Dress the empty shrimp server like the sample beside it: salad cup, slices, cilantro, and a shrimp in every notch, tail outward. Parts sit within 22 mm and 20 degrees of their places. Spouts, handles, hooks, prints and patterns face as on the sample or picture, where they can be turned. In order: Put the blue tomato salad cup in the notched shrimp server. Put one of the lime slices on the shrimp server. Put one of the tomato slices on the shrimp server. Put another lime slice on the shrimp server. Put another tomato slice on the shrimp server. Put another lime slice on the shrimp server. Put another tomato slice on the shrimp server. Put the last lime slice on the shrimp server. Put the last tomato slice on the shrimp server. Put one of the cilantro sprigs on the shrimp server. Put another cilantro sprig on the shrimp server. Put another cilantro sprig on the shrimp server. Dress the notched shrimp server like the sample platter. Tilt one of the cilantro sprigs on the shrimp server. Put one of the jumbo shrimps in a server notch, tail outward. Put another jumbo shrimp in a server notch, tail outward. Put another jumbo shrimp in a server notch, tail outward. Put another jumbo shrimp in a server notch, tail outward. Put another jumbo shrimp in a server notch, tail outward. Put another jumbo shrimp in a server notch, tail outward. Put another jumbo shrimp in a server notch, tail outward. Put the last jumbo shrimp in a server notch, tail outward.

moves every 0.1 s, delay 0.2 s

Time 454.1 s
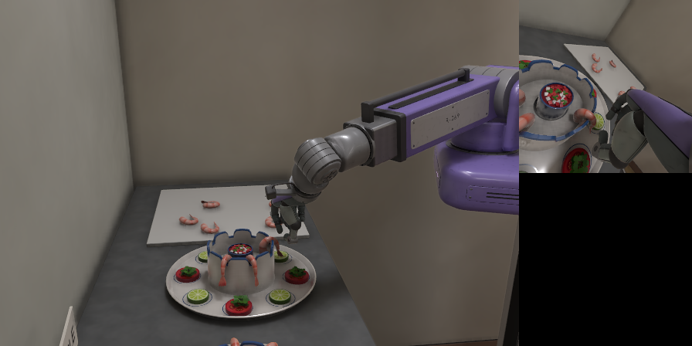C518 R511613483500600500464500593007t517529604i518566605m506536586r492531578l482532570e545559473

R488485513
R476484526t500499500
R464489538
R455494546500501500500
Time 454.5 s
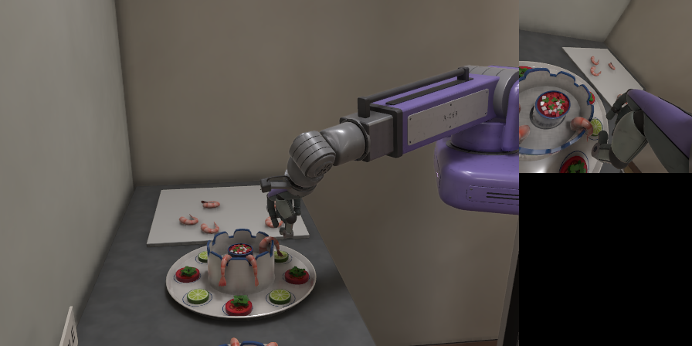C518 R506609488500600500464500593009t518528604i517568606m506536586r492531578l482532570e541556477

R451498550
R451500551500501501500
R451502551500501501500
R451505551
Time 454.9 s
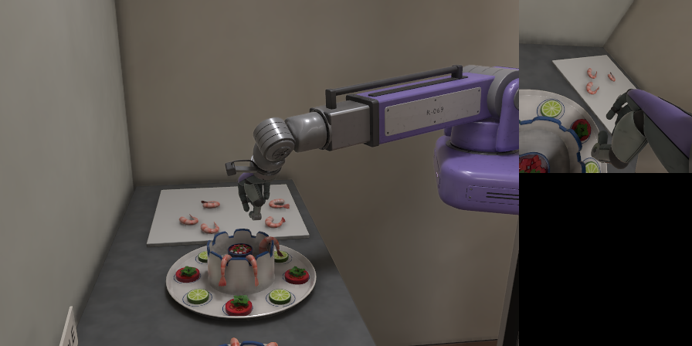C518 R488608506501600500465501594009t518528604i517568606m506536586r492531578l482532570e524555491

R451510550501501501500
R453516549
R456522546500501501500
R463524539500501501500
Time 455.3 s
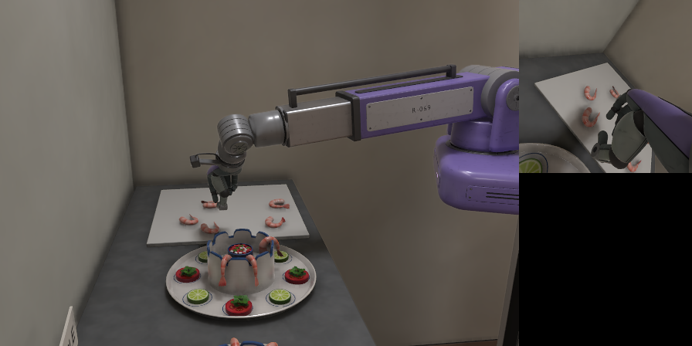C518 R469612525501600500466501594009t518528604i517568606m506536586r492531578l482532570e506558506

R470523531
R479520522
R486516516
R494509508
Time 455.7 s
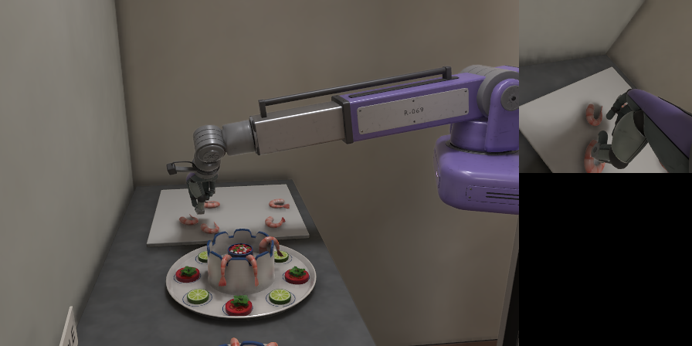C518 R456621538501600499467501594009t518528604i517568606m506536586r492531578l482532570e493566516

hold
hold
hold
hold
hold
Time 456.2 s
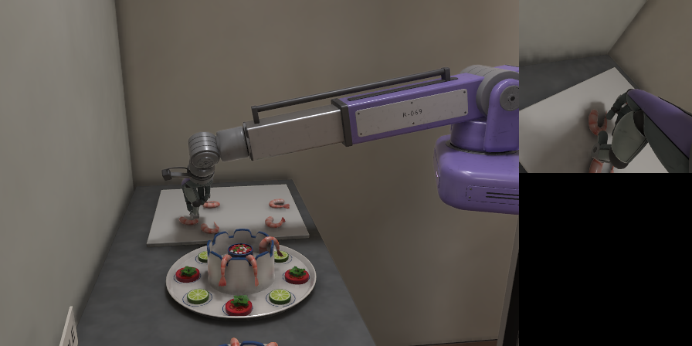C518 R454623540500600500467500594009t518528604i517568606m506536586r492531578l482532570e491568518

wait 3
R501505501
R501511501500501500500
R500516501
R500515501
R501513501
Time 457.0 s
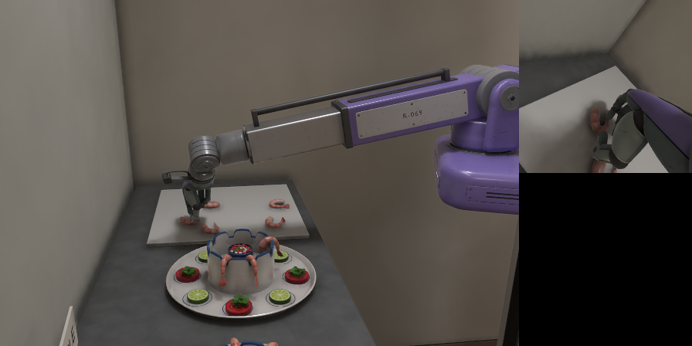C518 R454627540500600500468500595009t518528604i517568606m506536586r492531578l482532570e491572518

R501509501
R501505500
hold
hold
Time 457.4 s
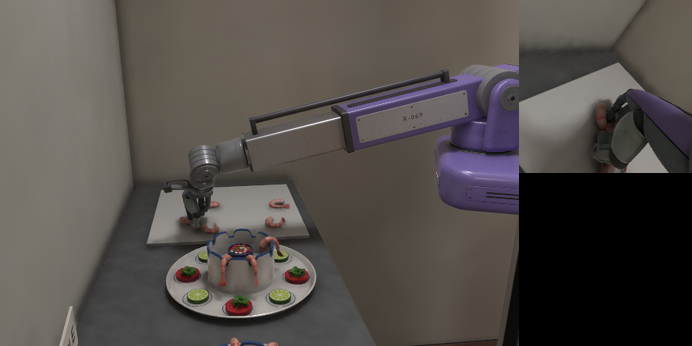C518 R454631540500600500468500595009t518528604i518568605m506536586r492531578l482532570e491575518

Rt500504500i500497500
Rt500505500i501496500
Ri501496500
Ri501496500
Ri500496500
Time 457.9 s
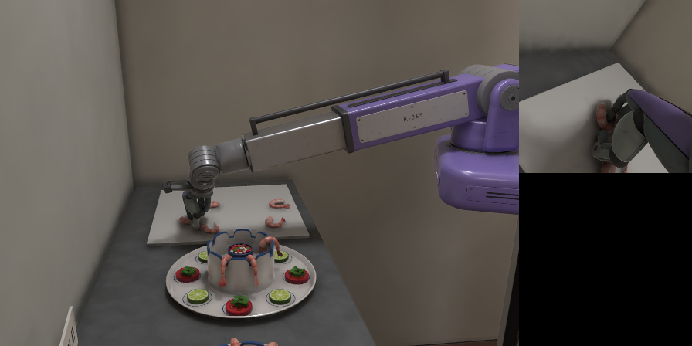C518 R454631540500600500468500595004t518531604i518565604m506536586r492531578l482532570e491575518

Rt500501500i500496500
Rt500498499i499500500
Rt500501498i500498499m500500499r500500498l501500499
Rt500502498m500498496r500499496l502499496
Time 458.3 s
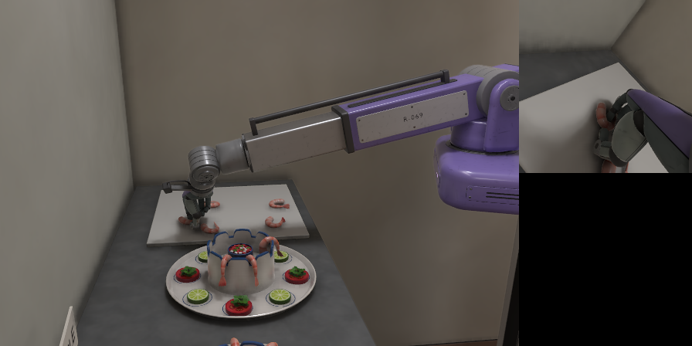C518 R454631540500600500468500595001t517533604i518562604m506536586r492531578l482532570e491575518

Rt501504499i501496499
Rm500498496r500499496l502499496
Rt500503499m500498496r500499496l501499496
Ri500496499m500499496r500499496l501499496
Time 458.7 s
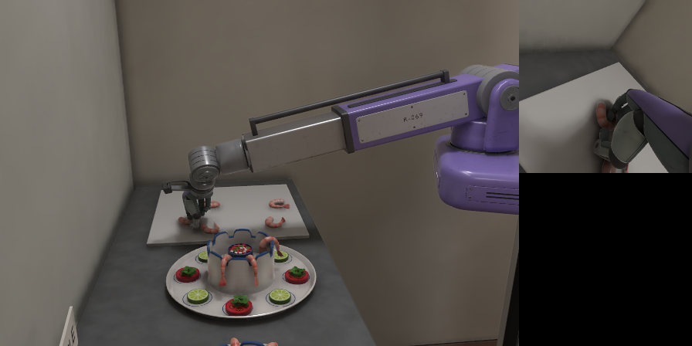C518 R454631540500600500468500595000t518533603i519561603m507534582r492530575l483531566e491576518

Rt500503499m500499496r500499496l501500497
R501500501m500499496r500499496l501500498
hold
Rm500500497r500499496l500500498
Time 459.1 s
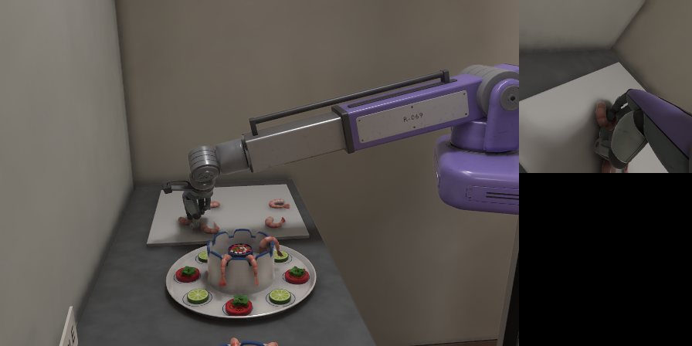C518 R454631540500600500468500595000t518534604i519561604m507533578r492529571l484530562e491575518

R501499501
R501496501m500500497r500500497l500501499
R502492500
R504484495500498500500r500501498
